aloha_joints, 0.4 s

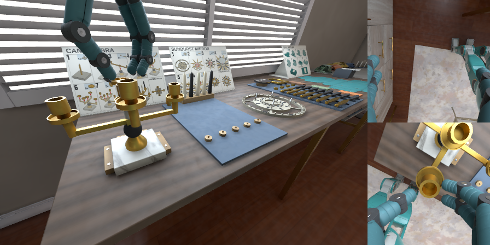R joints 97 53 -64 110 97 -96 141, 421 -99 245, 0 0 -100, 46 -89 0, 35, tips 0 -26 145, 12 25 146, -12 25 146. L joints 88 137 -54 120 -55 102 -77, 221 468 396, 0 0 -100, 0 -100 0, 126, tips 0 75 145, 12 -74 147, -12 -74 147. Torso joints 464. Base. Head -34 30. Camera 182 -51 276, 72 -48 -50, -56 -83 0
[1.531, 2.391, -0.945, 2.093, -0.955, 1.787, -1.343, 1.00, 0.000, 0.075, 0.145, 0.012, -0.074, 0.147, -0.012, -0.074, 0.147, 1.687, 0.924, -1.119, 1.921, 1.689, -1.681, 2.464, 0.27, 0.000, -0.026, 0.145, 0.012, 0.025, 0.146, -0.012, 0.025, 0.146, 0.464, 0.000, 0.000, 0.000, -0.592, 0.523]

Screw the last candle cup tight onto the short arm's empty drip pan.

[1.531, 2.391, -0.945, 2.093, -0.955, 1.787, -1.343, 1.00, 0.000, 0.075, 0.145, 0.012, -0.074, 0.147, -0.012, -0.074, 0.147, 1.721, 0.928, -1.096, 1.905, 1.729, -1.714, 2.462, 0.32, 0.000, -0.030, 0.145, 0.012, 0.029, 0.146, -0.012, 0.028, 0.147, 0.464, 0.000, 0.000, 0.000, -0.592, 0.523]
